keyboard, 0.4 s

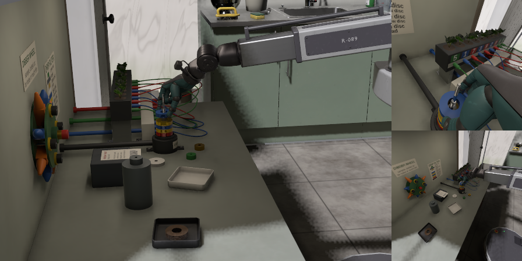R -114 553 1759, -34 90 -27, -57 2 82, 26, tips 15 14 122, 15 76 123, 7 32 69, -8 29 64, -17 31 56. Camera 1486, -1 33 94, 100 2 0

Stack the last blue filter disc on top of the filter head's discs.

> f6 s1 x15
